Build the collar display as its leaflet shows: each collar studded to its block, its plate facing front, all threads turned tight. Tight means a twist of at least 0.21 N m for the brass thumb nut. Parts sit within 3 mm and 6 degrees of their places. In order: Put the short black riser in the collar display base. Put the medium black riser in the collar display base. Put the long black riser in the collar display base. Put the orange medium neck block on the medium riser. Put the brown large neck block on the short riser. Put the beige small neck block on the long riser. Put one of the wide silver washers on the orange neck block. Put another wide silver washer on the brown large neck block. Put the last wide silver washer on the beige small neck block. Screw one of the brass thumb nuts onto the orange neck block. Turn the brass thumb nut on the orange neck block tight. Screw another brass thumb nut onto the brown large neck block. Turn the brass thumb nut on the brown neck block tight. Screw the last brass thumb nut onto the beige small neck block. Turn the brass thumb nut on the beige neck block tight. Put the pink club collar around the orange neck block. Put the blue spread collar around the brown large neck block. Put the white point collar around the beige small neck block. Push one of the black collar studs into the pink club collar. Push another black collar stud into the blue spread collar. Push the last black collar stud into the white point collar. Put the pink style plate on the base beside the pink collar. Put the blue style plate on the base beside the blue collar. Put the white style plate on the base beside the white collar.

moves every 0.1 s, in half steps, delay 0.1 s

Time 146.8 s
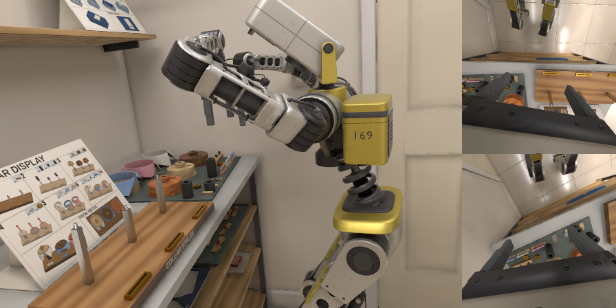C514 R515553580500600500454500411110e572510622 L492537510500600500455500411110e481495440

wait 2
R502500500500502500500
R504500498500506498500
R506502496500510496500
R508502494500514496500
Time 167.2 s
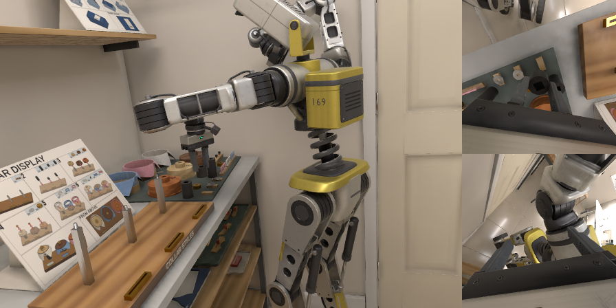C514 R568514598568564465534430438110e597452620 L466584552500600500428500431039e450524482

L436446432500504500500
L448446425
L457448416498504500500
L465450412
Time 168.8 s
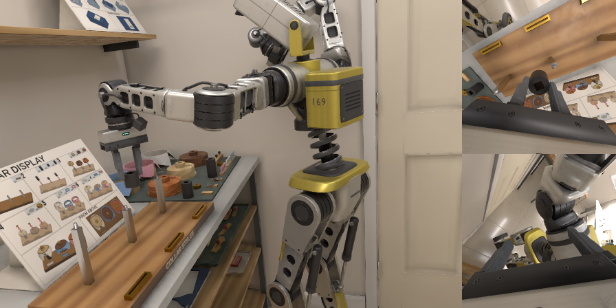C514 R568514598568564465535430438110e597452620 L430562472501600501420501439039e493518439

L493536478498502500500
L498524496
L500508500
hold
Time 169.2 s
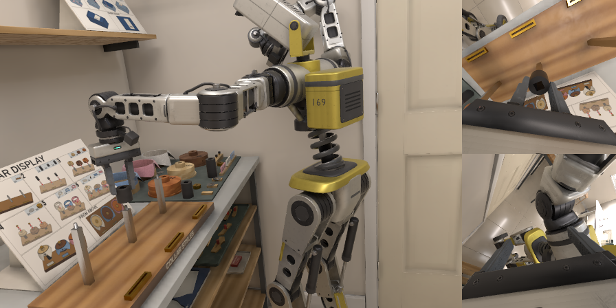C514 R568514598568564465534430438110e597452620 L427568464500600500419500441039e494519439

hold
L500514502502498500500
L500528500502498502500
L498534498
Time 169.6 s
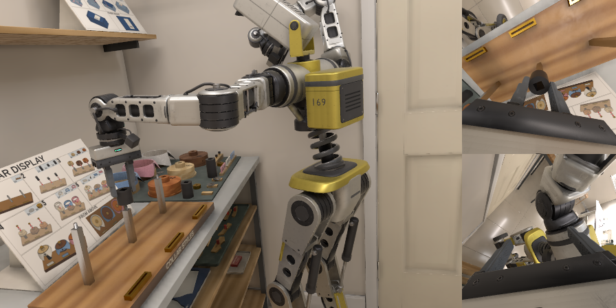C514 R568514598568564465535430438110e597452620 L427570464500600501420501440039e495519439

L500536500
L500548502
L500562502
Re500498500 L500576502e492512502
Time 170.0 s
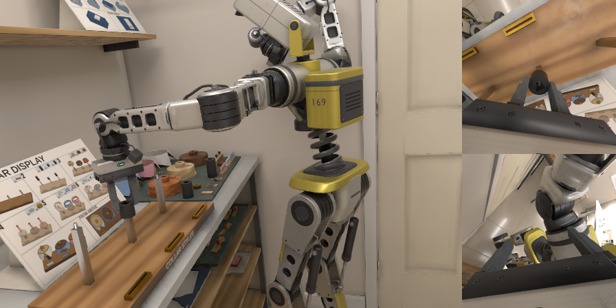C514 R568514598568564465535430438110e597452620 L427580464499600501420500440039e495519438

L500580502
L500566502
L500546502
L500522502
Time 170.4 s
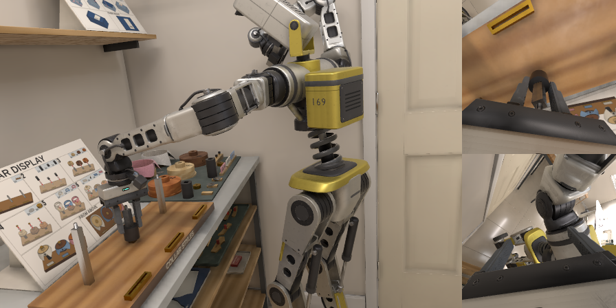C514 R568514598568564465535430438110e597452620 L427595464499600501420500440039e493521439

L500506502500500500516
hold
hold
hold
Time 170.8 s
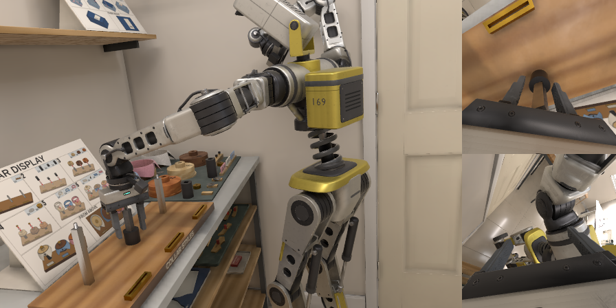C514 R568514598568564465535430438110e597452620 L427597465499600501420500440055e492521440

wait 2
L500480500
L500456500
L500428500e512496495
L500410502e512498495
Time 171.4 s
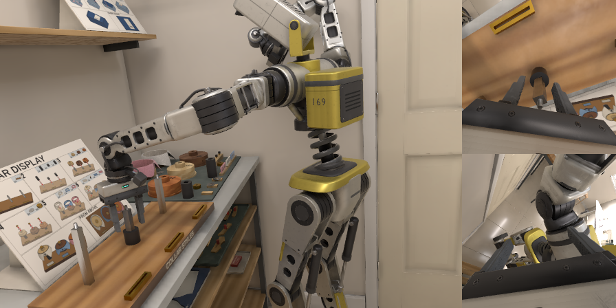C514 R568514598568564465535430438110e597452620 L427590464499600501420500440055e493520439

L503404510e506498498
L507412524500500500506
L517440555
L525468585500502498500
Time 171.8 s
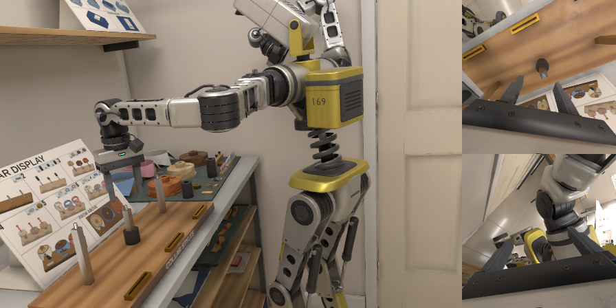C514 R568514598568564465535430438110e597452620 L428571468499600501420499440061e495519439

L528482597
L530484598
L530482598500502500500e461502516
L530482596e451504523
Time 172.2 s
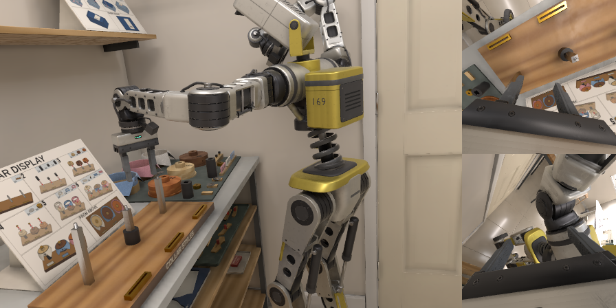C514 R568514598568564465535430438110e597452620 L435566489499600500419499441061e490518441

L528482597e446502529
L528484597502502498500e440500536
L530500596
L530520594500502500500
